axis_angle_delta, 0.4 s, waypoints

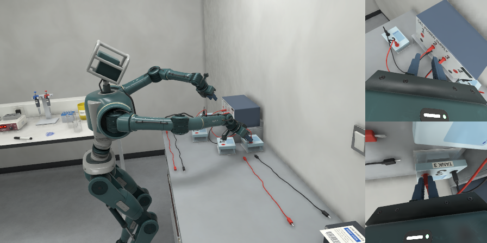R 753 -226 77, 71 10 -70, -14 99 0, 11. L 658 88 248, 60 36 -71, 51 -86 0, 30. Base. Camera 38 -1619 765, 22 91 -34, 96 -26 -6

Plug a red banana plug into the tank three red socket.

right position: 0.2 0.0 -0.3; rotation: 0.27 0.96 -0.04 0.3; gripper: 0.0
left position: 0.3 -0.1 -0.2; rotation: 0.28 0.96 0.01 0.2
